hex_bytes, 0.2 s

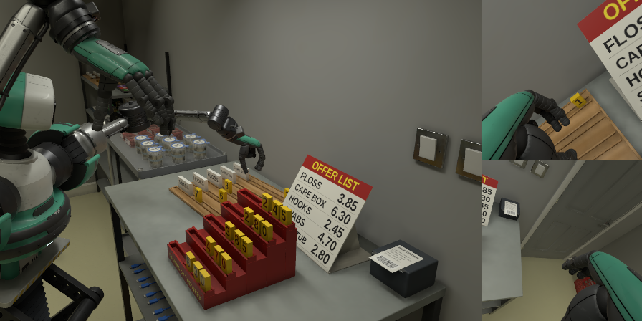R -174 160 621, 0 100 0, 99 0 -11, 96, tips 15 -12 123, 21 106 124, 4 106 125, -13 107 122, -28 104 102. L 31 488 1280, 5 100 3, -86 6 -51, 32, tips 15 -23 125, 23 -70 126, 6 -71 126, -10 -41 66, -22 -39 60. Base. Camera 660, 0 34 94, 100 1 0

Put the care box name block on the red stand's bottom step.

8008008008008008000008008008008008008008008008008008008008008008005EC71989680F8087E9A9E800800800800800800800800800800800800800800800800800800
